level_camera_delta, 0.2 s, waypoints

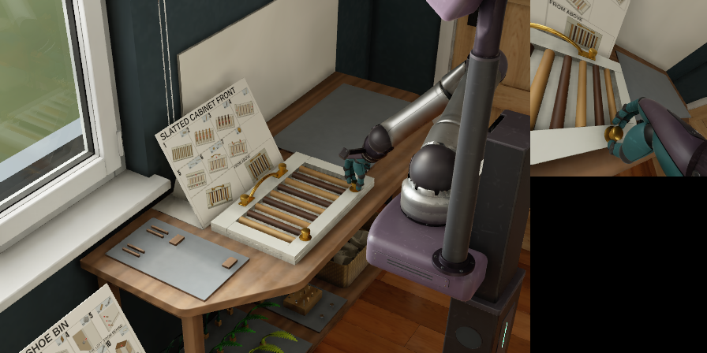R 254 1328 1974, 1 100 -1, -37 1 93, 29, tips 15 25 124, 24 69 126, 7 69 125, -10 40 66, -21 39 60. Base. Camera 1382, -1 55 83, 100 1 0

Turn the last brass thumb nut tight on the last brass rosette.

R501499500501429501499t500500500i500500500m500500500r500500500l500500500 B500500500
